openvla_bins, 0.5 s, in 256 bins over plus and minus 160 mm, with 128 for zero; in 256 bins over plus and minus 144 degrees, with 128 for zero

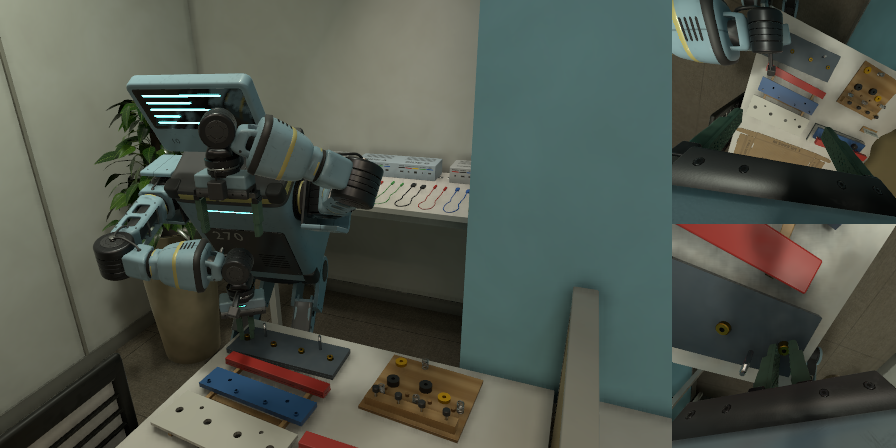R -233 287 1336, 3 89 46, -98 11 -15, 15. L -216 9 1056, 5 92 38, 96 6 -27, 110. Base. Camera 1547, -5 -92 -38

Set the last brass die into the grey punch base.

128 130 129 128 128 128 57 130 134 126 128 127 127 162 128 128 128
